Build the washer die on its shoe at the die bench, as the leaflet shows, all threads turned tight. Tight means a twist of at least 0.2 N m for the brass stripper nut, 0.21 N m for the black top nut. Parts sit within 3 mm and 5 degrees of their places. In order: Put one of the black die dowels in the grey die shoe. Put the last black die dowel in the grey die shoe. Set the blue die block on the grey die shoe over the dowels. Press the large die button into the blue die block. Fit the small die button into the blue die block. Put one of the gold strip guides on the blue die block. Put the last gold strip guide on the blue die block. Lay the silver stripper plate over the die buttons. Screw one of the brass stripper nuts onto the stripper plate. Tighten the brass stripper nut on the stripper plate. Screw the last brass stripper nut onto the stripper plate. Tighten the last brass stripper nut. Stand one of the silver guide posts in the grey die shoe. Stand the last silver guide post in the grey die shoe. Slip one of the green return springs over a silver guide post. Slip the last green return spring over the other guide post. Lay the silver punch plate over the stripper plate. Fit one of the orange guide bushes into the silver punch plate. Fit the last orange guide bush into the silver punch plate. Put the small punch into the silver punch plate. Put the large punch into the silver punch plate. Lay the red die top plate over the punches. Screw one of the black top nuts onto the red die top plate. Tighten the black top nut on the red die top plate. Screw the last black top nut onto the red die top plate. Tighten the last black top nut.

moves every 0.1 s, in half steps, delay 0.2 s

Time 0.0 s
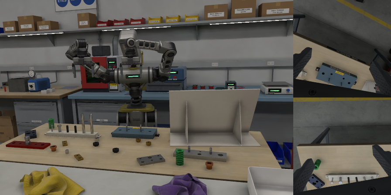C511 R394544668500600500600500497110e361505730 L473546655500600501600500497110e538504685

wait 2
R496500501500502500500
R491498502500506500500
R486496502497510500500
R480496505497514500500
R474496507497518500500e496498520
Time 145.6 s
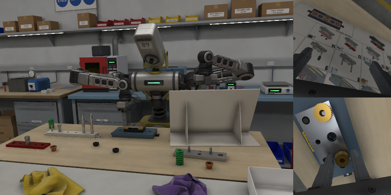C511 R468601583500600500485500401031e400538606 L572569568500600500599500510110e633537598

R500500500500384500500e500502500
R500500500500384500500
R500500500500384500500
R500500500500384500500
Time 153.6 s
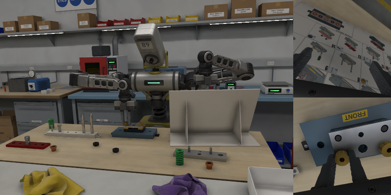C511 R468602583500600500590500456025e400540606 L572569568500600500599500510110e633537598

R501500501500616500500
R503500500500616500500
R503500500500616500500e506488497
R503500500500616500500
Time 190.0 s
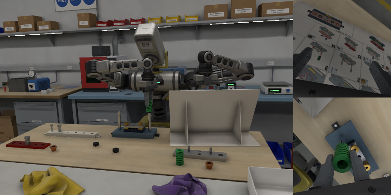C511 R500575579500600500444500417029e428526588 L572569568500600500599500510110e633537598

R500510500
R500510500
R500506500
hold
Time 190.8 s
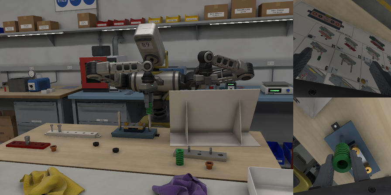C511 R500579579500600500444500417029e428527588 L572569568500600500599500510110e633537598

R501552501
R500558500
R500560500
R500560500
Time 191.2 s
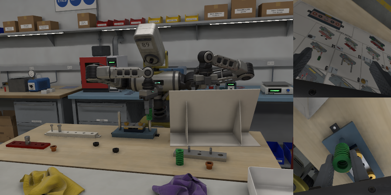C511 R500590579500600500444500417029e428533586 L572569568500600500599500510110e633537598

R500556500
R500542500
R500524500
R500510500
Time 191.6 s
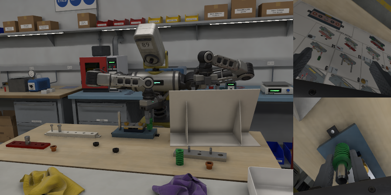C511 R500602579500600500444500417029e428539584 L572569568500600500599500510110e633537598

hold
hold
R500500500500500500511
hold
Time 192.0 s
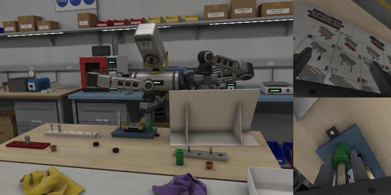C511 R500603579500600500444500417029e428540584 L572569568500600500599500510110e633537598

R500498500
R500484500
R500466500
R500436500
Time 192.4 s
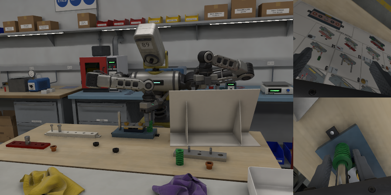C511 R500602579500600500444500417040e428539584 L572569568500600500599500510110e633537598

R499412499
R493400495e495446518
R484396488500500500505
R457394471
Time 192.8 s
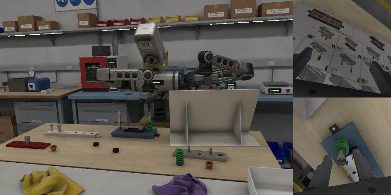C511 R499584579500600500444500417040e427530587 L572569568500600500599500510110e633537598

R433394453501498501500
R412396439e457464542
R403402432e462446553
R398418430500498500500e471446554
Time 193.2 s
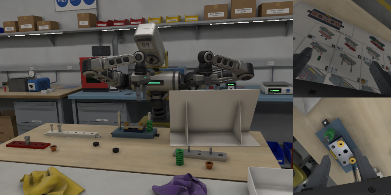C511 R485560569500600500445500417045e420522595 L572569568500600500599500510110e633537598

R398440430e481454547
R398468430e486476529
R400490429499498501500e487502509
R399502427e493510498
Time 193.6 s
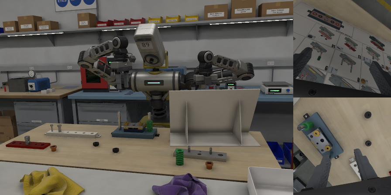C511 R463546555501600500446501416045e415512605 L572569568500600500599500510110e633537598

R399504427500498503500e504502496
R404502433e510504488
R415502439499498501500e514510479
R441506456
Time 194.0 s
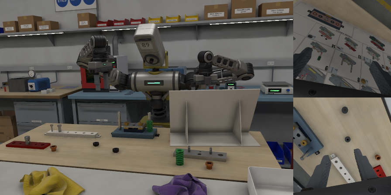C511 R440546540501600501447501415045e415514604 L572569568500600500599500510110e633537598

R467504473
R486502488
hold
hold
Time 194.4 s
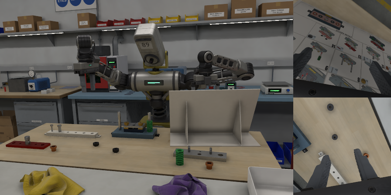C511 R431546534501600500447500415045e417515601 L572569568500600500599500510110e633537598

R501502499
hold
B498500505
B493500513
B488500523
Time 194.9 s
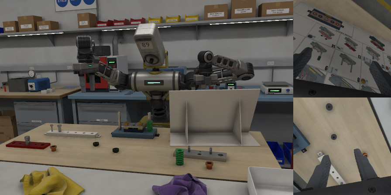C511 R432547534500600500448500415045e417515600 L572569569500600500599500511110e634537599

B483500532
R503500500 L501500501 B479499541
R503500500 L501500501 B475499549
B472498556
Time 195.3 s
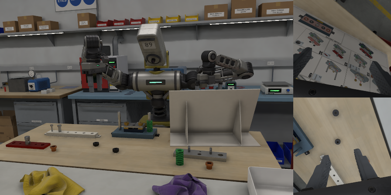C511 R445547533500600500456500410045e424515598 L581569581500600500598500520110e639537617

R501498501 B469498563
B466498568
L501500501 B463498572
B462497576
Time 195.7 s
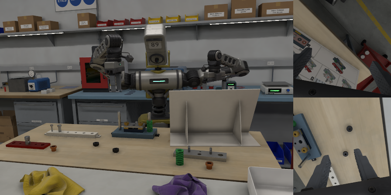C511 R470547535500600500474500404045e438515595 L595569609500600500592500538110e645537655

R500500500 B461497579
R500500500500498500500 B460497579
B460497579
B461497578
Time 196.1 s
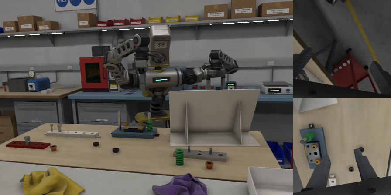C511 R501547546500600500498500400045e455515596 L605569647500600500581500559110e643537704

R499500499 B462497576
B464497572
B466498568
B469499562
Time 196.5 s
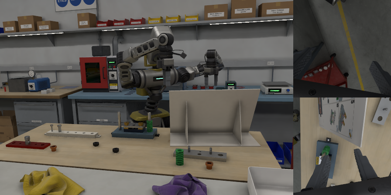C511 R528547562500600500522500402045e472515601 L606569685500600500565500576110e629537749

B472499555
B476499548
B480499541
R499502499 L500500497 B484499532
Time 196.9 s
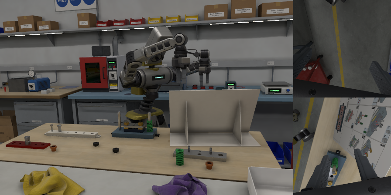C511 R545547579500600500538500408045e483515607 L600569713500600500550500586110e612537780

L500500497 B488500522
R497500497500502500500 B493500513
L500500497 B499500505
B508500500
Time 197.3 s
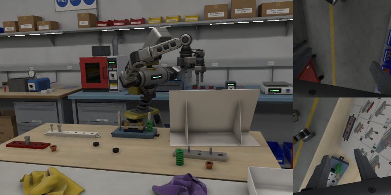C511 R551547587500600500545500410045e487515610 L596569724500600500544500590110e603537792

R500502497 B518500499
B529500500
B539500501
B547500500
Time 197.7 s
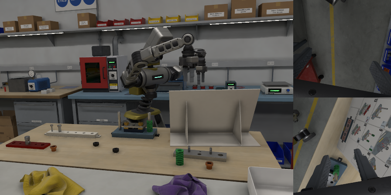C511 R556546581500600500544500410045e492515604 L601569719500600500544500590110e608537787

B554500500
B560500500
B564500500
B565500500
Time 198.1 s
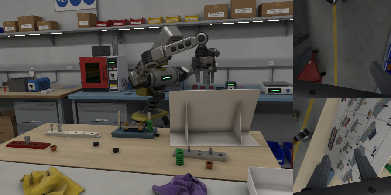C511 R572547565500600500544500410045e509515588 L617569702500600500544500590110e625537770

B564500501
B562500501
B558500500
B552500500
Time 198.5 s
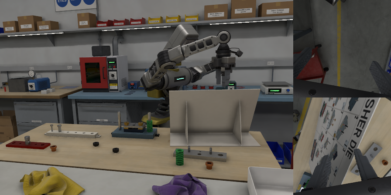C511 R593547544500600500544500410045e529515567 L638569682500600500544500590110e645537750

B545500500
B536500500
B526500500
B515500500
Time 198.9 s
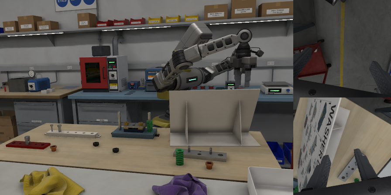C511 R608547530500600500544500410045e543515553 L652569667500600500544500590110e659537735

B505500499
B501500492
B503500481
B506500469
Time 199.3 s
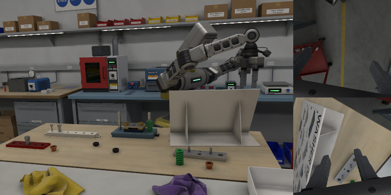C511 R609547527500600500544500410045e545515550 L655569664500600500545500590110e662537732

R499502496 B508500458
B510500449
L499500499 B512499440
L500500497 B513499433
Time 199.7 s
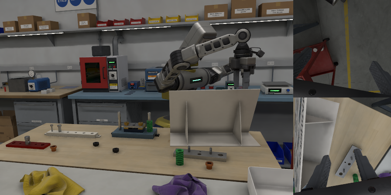C511 R594547519500600500532500405045e534515550 L657569649500600500555500583110e673537716

R499502499 B513499429
B514499426
B514499424
R499500499 B514499424
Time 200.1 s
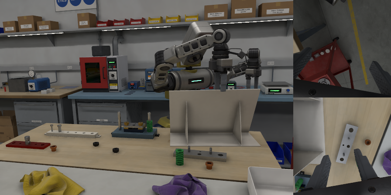C511 R566547509500600500511500401045e514515552 L656569623500600500572500570110e685537684

B513499427
B512499431
B511499437
B510500445
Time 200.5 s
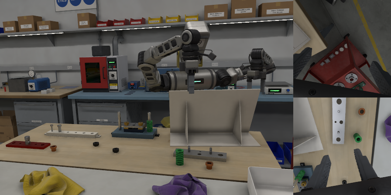C511 R536547505500600500489500401045e494515559 L648569596500600501586500552110e691537649

R503500500 B509500454
B507500464
B505500475
L501500501 B502500487
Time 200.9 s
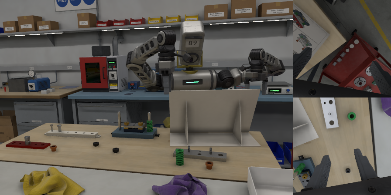C511 R516547506500600500474500403045e483515566 L641569580500600501592500539110e691537626

R503500500 L503500503
hold
hold
hold
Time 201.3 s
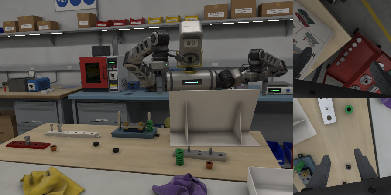C511 R513547507500600500472500404045e482515567 L640569578500600500593500537110e691537623

hold
hold
R503514497
R509532492
R518560484
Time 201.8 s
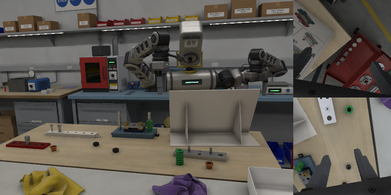C511 R514548507500600500472500404045e482516567 L640569578500600500593500537110e691537623

R527584476500498500500
R537600466500496500500
R543604461
R546606458499496499500
